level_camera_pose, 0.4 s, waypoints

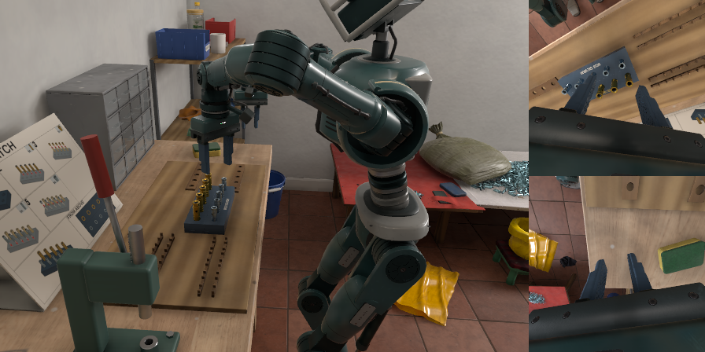R -38 465 1409, -1 100 -1, -98 -1 -20, 32. L -102 407 933, 0 100 0, -67 0 -74, 60. Base. Camera 598, 1 42 91, 100 -3 0
R490616602499600499402499480032 L474602483500600500433500426060 B500500500

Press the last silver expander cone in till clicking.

L476596484500600500512500401060
